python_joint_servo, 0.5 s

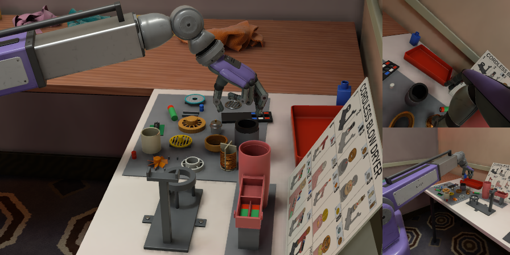R joints -29 99 190 -13 -64 22, 737 356 132, 0 0 -100, 99 16 0, 71, tips 15 5 122, 24 90 123, 6 91 123, -9 32 78, -18 32 70. Torso joints 498. Base. Camera 1076 -865 795, -31 82 -49, 94 33 -4
arm.servo_j([-0.508, 1.720, 0.190, -0.231, -1.118, 0.386])
arm.gripper.move(0.071)
arm.move_thumb(0.015, 0.005, 0.122)
arm.move_index(0.024, 0.090, 0.123)
arm.move_middle(0.006, 0.091, 0.123)
arm.move_ring(-0.009, 0.032, 0.078)
arm.move_little(-0.018, 0.032, 0.070)
torso.move(0.498)
base.move(0.000, 0.000, 0.000)

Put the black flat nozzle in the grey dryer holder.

arm.servo_j([-0.578, 1.681, 0.217, -0.267, -1.085, 0.451])
arm.move_index(0.023, 0.090, 0.123)
arm.move_middle(0.006, 0.091, 0.122)
arm.move_ring(-0.009, 0.031, 0.077)
arm.move_little(-0.018, 0.032, 0.071)
